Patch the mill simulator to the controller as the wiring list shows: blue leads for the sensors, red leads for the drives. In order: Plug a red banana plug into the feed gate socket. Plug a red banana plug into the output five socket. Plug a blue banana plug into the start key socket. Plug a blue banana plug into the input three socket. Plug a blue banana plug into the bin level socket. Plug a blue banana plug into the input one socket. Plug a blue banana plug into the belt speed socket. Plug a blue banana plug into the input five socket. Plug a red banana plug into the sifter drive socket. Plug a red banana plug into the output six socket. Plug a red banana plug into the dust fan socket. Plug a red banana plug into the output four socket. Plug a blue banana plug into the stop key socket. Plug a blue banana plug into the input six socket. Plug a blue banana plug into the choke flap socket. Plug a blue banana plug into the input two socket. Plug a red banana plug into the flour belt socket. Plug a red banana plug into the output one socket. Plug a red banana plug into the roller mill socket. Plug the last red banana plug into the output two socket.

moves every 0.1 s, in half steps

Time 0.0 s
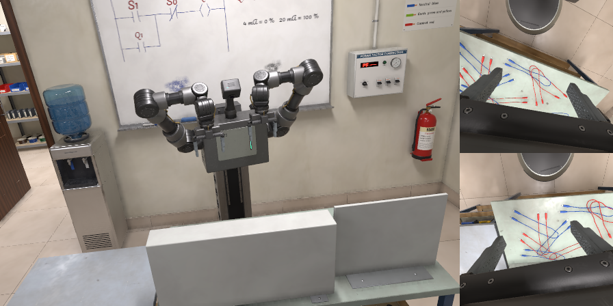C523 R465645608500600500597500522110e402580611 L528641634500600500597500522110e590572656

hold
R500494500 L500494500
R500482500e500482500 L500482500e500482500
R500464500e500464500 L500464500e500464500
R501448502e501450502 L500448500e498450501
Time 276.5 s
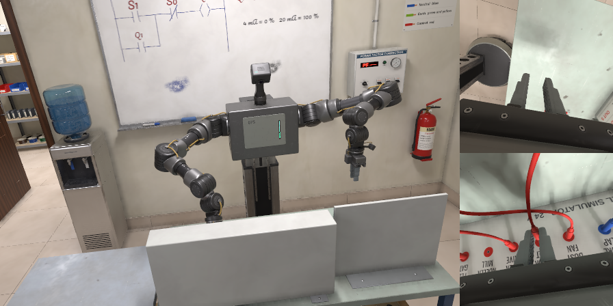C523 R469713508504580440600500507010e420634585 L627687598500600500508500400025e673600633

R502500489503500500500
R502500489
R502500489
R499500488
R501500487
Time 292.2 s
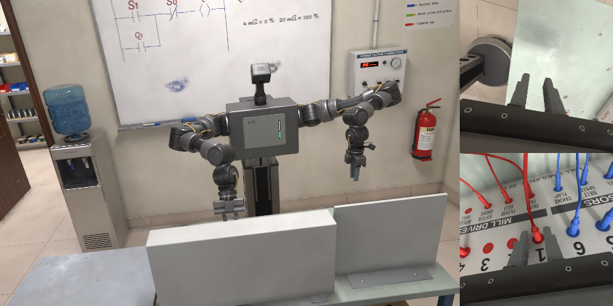C523 R486682502503586450600501506028e441611579 L627687598500600500508500400025e673600633

R502466530
R521446552499494498500
R552438564499486498500
R584456568497472500500e508468507
R609492569497460500500e517484500
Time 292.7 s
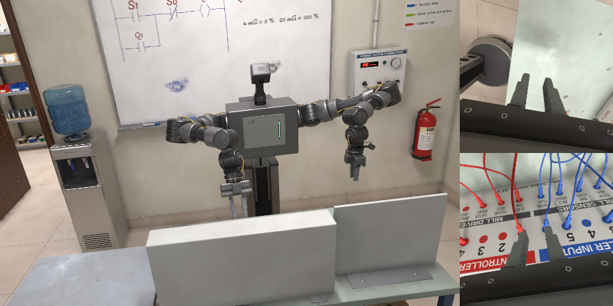C523 R497671515509585449598500519028e438604581 L627687598500600500508500400025e673600633

R618530570497448500500
R616552574496442498500
R607564578495438496500
R602570582496436495500
R603570583496434495500e509554486
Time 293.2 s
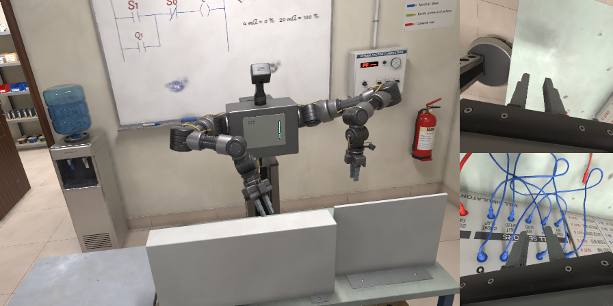C523 R524684534535583457578500563028e441612578 L627687598500600500508500400025e673600633

R603570583496432495500e521554485
R605572582498432497500
R603574581499434496500
R602574579499436496500
R600578576499438496500e564564486
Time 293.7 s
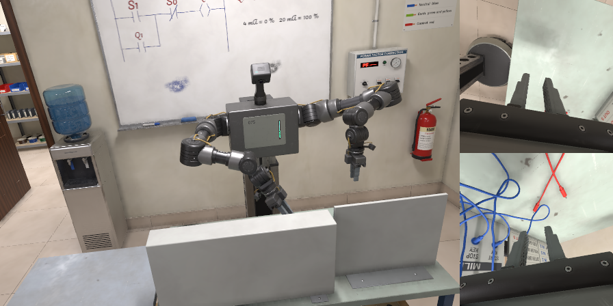C523 R549702553555581481533500595028e450627574 L627687598500600500508500400025e673600633

R592584569499442496500e570560491
R582594562499446496500
R563592548499458496500
R542582534500474497500
R523556518499488498500
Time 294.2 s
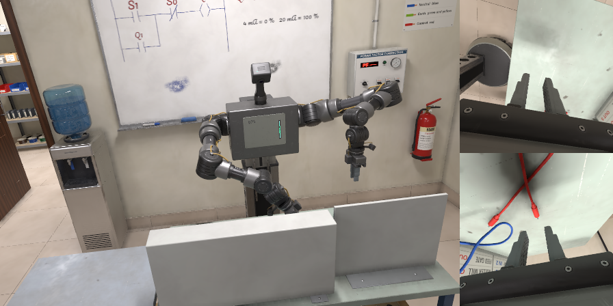C523 R565723566560580502498500600028e465642574 L628687598500600500508500400025e673600633

R509528509500496500500
hold
hold
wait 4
R497498500
hold
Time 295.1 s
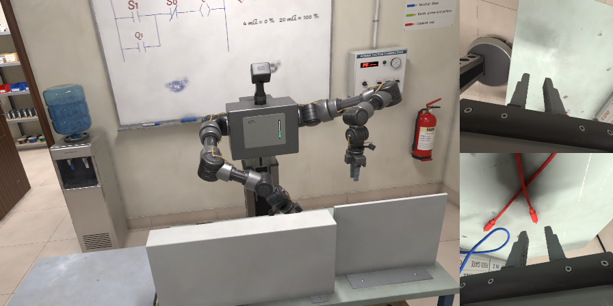C523 R566725566560580502497500600028e467645574 L627687598500600500508500400025e673600633

hold
hold
R503508500500500500497
R506516501
R508530501
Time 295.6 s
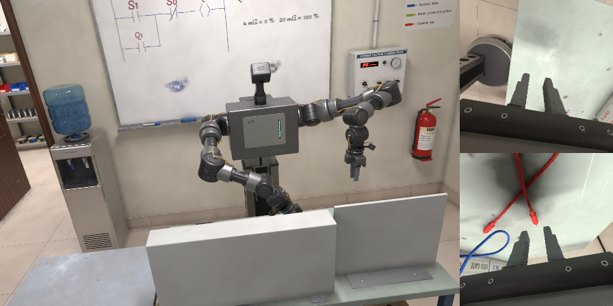C523 R566727566560580502497500600025e467646574 L627687598500600500508500400025e673600633

R511538502500502500500
R510540500
R506534501e512518503
R503522500
R501514502
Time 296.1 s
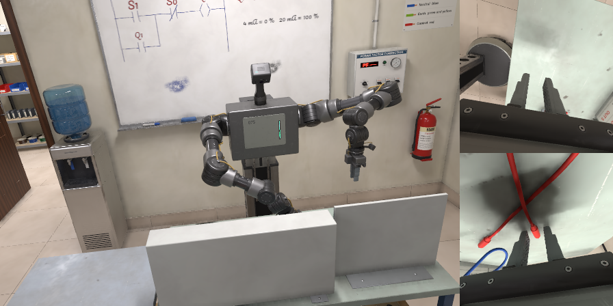C523 R568735566560580502498500600025e471651575 L627687598500600500508500400025e673600633

hold
hold
hold
R497500500500500500475
hold
R500500500
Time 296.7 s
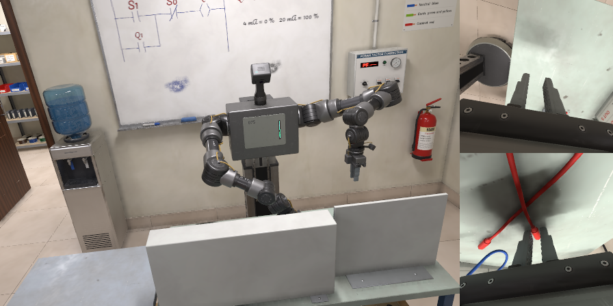C523 R568735566560580502498500600011e471652575 L627687598500600500508500400025e673600633

hold
hold
hold
R497462500
R496424501498500501500
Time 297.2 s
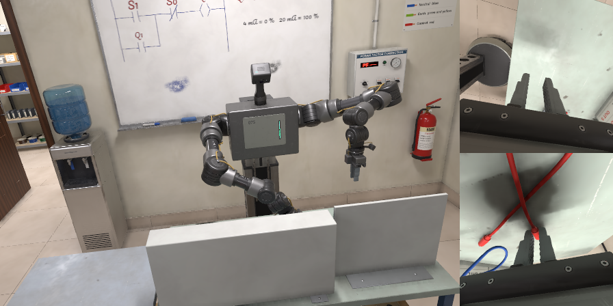C523 R568731566560580501498500600011e470651575 L627687598500600500508500400025e673600633

R490386500500500503500
R481374501500502507500e480400490
R466366498501510509500e471388494 Le500500500
R450372497501520512500e466390500
R426386497501528512500e449398508
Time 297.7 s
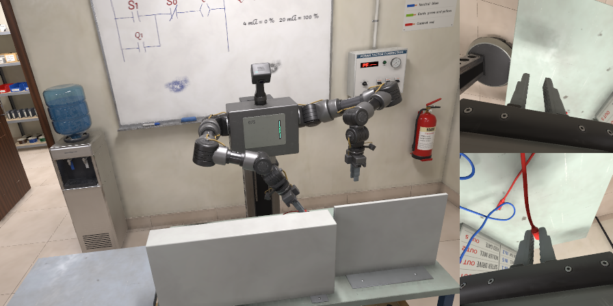C523 R560701566555584496507500600011e464627573 L628687598500600500508500400025e673600633

R405400495502530513500
R386418494503532515500
R376428494505534516500
R370438495506536515500e416428534
R369440494506538515500
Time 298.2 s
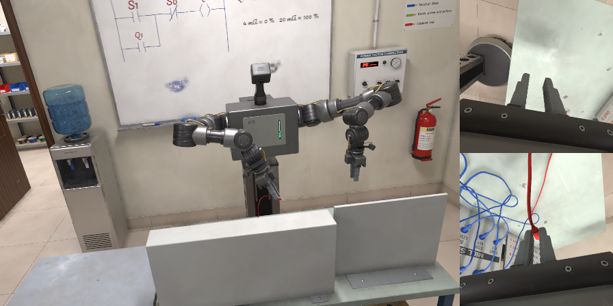C523 R532682564542589484535500594011e445608578 L627687598500600500508500400025e673600633

R369440494505540514500
R369438494507540512500
R368436492507540510500e414448558
R368436492506540508500
R370436491504542505500
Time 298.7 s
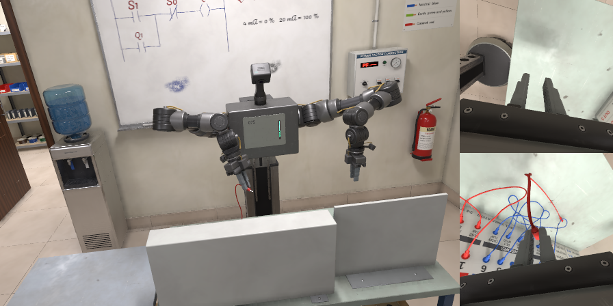C523 R500667563528593477564500577011e424595591 L627687598500600500508500400025e673600633

R371438490502542503500
R369442484501542502500e421474575
R369448479500540500500e426472581
R367456473496540498500e427494576
R365466467493540498500
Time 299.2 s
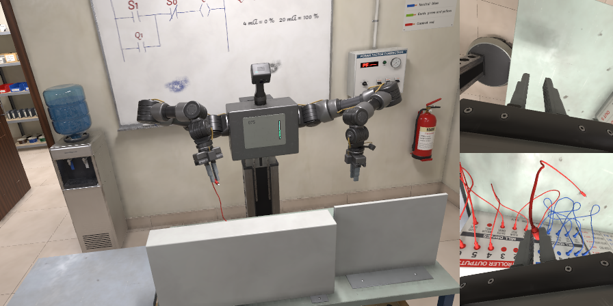C523 R468654558519593468586500551011e404590610 L627687598500600500508500400025e673600633

R367490453492540496500
R375516440489538495500
R395554431486538495500
R417582424485536496500
R443602422483534497500e488558484
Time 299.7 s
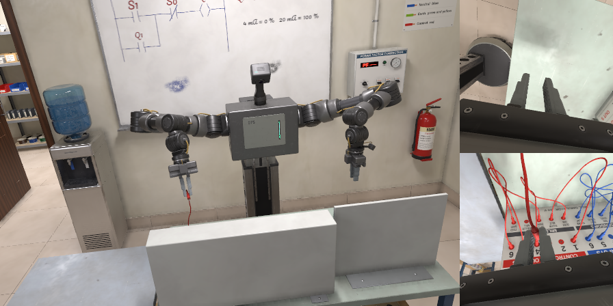C523 R443664543511588454597499523011e392602617 L627687598500600500508500400025e673600633

R461612422482532499500e500556473
R476616423483526500500e507558465
R486620426484518499500e513562461
R495620425486510498500e518562460
R500620426487504499500e522566459
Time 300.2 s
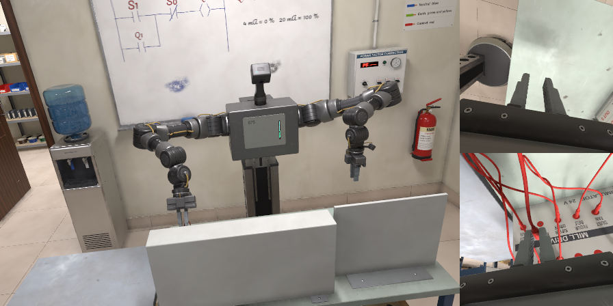C523 R438692524503582443600500506011e394616608 L627687598500600500508500400025e673600633

R505614425490500500500e532566452
R507606425492500499500e539560452
R509584431494500499500
R508558442
R505530466
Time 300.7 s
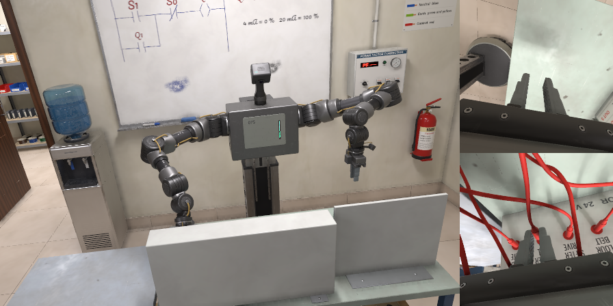C523 R439712508503579439600500506011e403629597 L627687598500600500508500400025e673600633

R502514486
hold
hold
hold
hold
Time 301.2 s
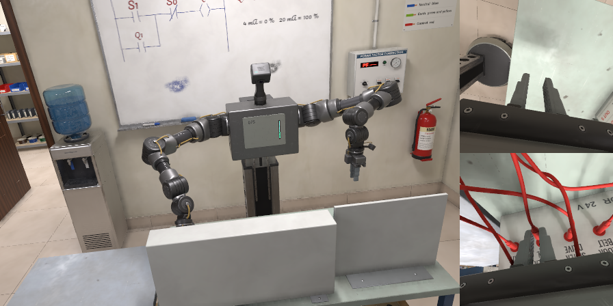C523 R439713507504579439600500506011e405630596 L627687598500600500508500400025e673600633

hold
R501502502
hold
hold
hold
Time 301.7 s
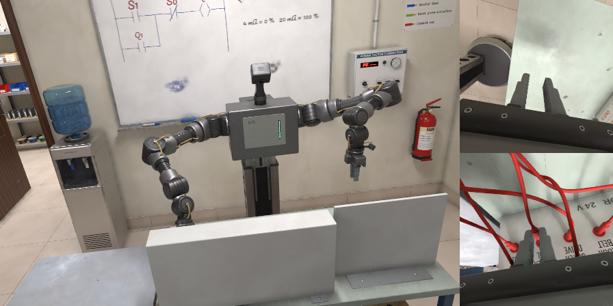C523 R440713507504579439600500506011e405630596 L627687598500600500508500400025e673600633

hold
hold
R500500497
R501500492
R502498489
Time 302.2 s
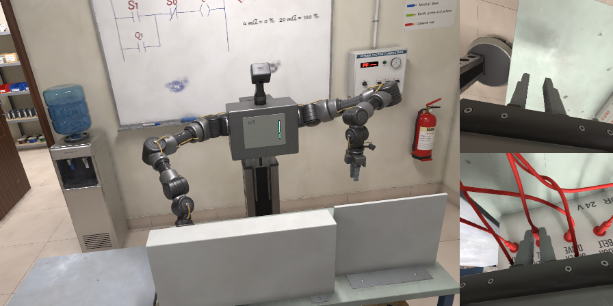C523 R440713506504579439600500506011e405630595 L627687598500600500508500400025e673600633

R501498487
R501498487
R501500487
R502500486
R501498487
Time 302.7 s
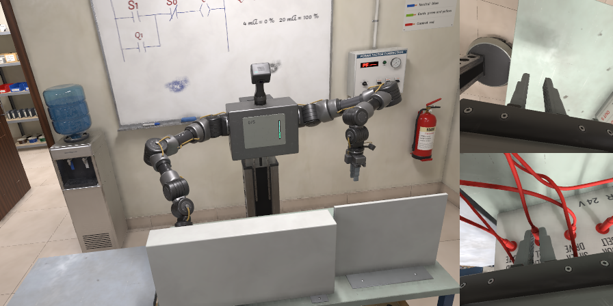C523 R440713503504579439600500506011e407631594 L627687598500600500508500400025e673600633

R501498487
R501498487
R501500487
R499500486498500501500
R500500483
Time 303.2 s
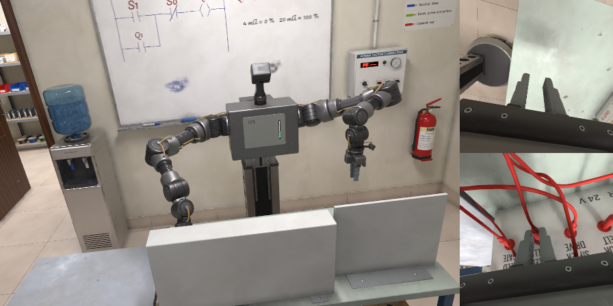C523 R440713501504579439600501507011e409631592 L627687598500600500508500400025e673600633

R500500480
R501500482
R501500477499500498500
R501500474
R503500473
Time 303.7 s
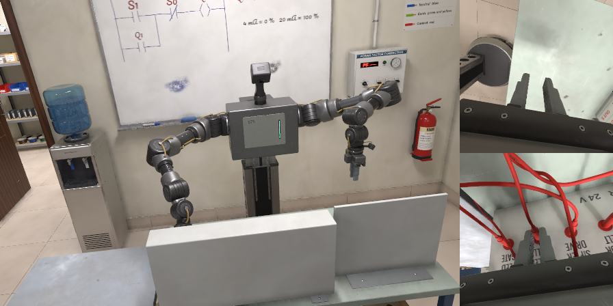C523 R440713500504580440600500507011e410632591 L627687599500600500508500400025e673600633

R499504496500500500500
R500502497498500501500
R502502499500500500500
R500502497
R500502497 L500500500
